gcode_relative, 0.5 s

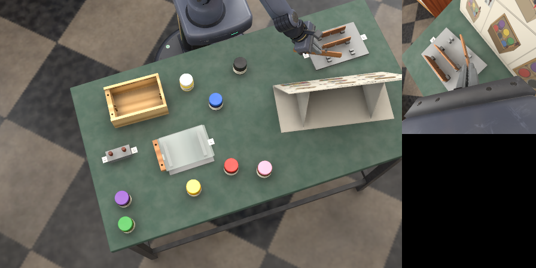R 410 336 77, 29 57 -77, 87 -49 -4, 3. Base. Camera 1132 -274 1652, -33 6 -94, 30 95 -5

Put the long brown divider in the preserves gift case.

G91 G1 X-10.2 Y-78.6 Z8.7 A0.1 B-1.6 C-20.0 S0.0
